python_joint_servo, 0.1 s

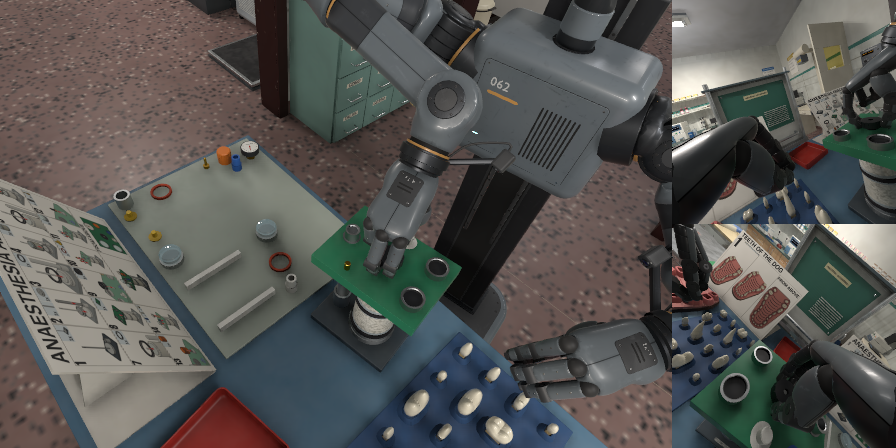R joints 108 66 -89 133 72 -72 92, 502 -26 227, 0 1 -100, 100 7 0, 27, tips 15 26 123, 25 68 125, 6 70 125, -14 43 56. L joints 11 43 7 135 66 -68 22, 530 178 235, 23 -53 -82, -84 31 -44, 0, tips 16 -38 123, 24 -49 124, 6 -50 124, -13 -51 121. Torso joints 610. Base. Camera 849 101 723, -53 -35 -77, -62 78 7
right.servo_j([1.893, 1.160, -1.559, 2.329, 1.257, -1.257, 1.605])
right.gripper.move(0.027)
right.move_thumb(0.015, 0.026, 0.123)
right.move_index(0.025, 0.068, 0.125)
right.move_middle(0.006, 0.070, 0.125)
right.move_ring(-0.014, 0.043, 0.056)
left.servo_j([0.200, 0.744, 0.128, 2.364, 1.152, -1.184, 0.391])
left.gripper.move(0.000)
left.move_thumb(0.016, -0.038, 0.123)
left.move_index(0.024, -0.049, 0.124)
left.move_middle(0.006, -0.050, 0.124)
left.move_ring(-0.013, -0.051, 0.121)
torso.move(0.610)
base.move(0.000, 0.000, 0.000)

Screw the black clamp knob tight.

right.servo_j([1.908, 1.139, -1.561, 2.328, 1.267, -1.327, 1.695])
right.gripper.move(0.012)
right.move_thumb(0.023, 0.049, 0.116)
right.move_index(0.024, 0.054, 0.121)
right.move_middle(0.006, 0.055, 0.119)
right.move_ring(-0.013, 0.043, 0.056)
left.servo_j([0.201, 0.745, 0.125, 2.369, 1.147, -1.185, 0.397])
left.move_thumb(0.016, -0.041, 0.122)
left.move_index(0.024, -0.052, 0.124)
left.move_middle(0.006, -0.050, 0.123)
left.move_ring(-0.013, -0.052, 0.121)
